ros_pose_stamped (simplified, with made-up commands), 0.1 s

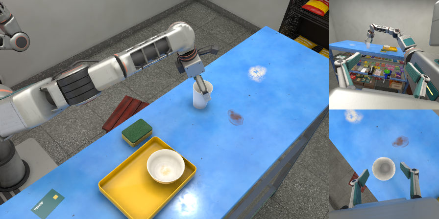R 670 -636 96, 34 -19 -92, -49 -87 0, 106. L 326 96 236, 12 -99 -7, -99 -11 -10, 144. Camera -57 -1118 933, 49 44 -75, 71 -70 5
right_pose: {position: {x: 0.6695, y: -0.6363, z: 0.0964}, orientation: {x: 0.947, y: -0.248, z: 0.195, w: 0.051}}
right_gripper: {position: 0.1060}
left_pose: {position: {x: 0.3259, y: 0.0960, z: 0.2360}, orientation: {x: 0.522, y: -0.512, z: 0.531, w: 0.428}}
left_gripper: {position: 0.1440}

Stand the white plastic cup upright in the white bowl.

right_pose: {position: {x: 0.6774, y: -0.6404, z: 0.0756}, orientation: {x: 0.947, y: -0.248, z: 0.195, w: 0.052}}
left_pose: {position: {x: 0.3258, y: 0.0963, z: 0.2360}, orientation: {x: 0.522, y: -0.512, z: 0.531, w: 0.428}}
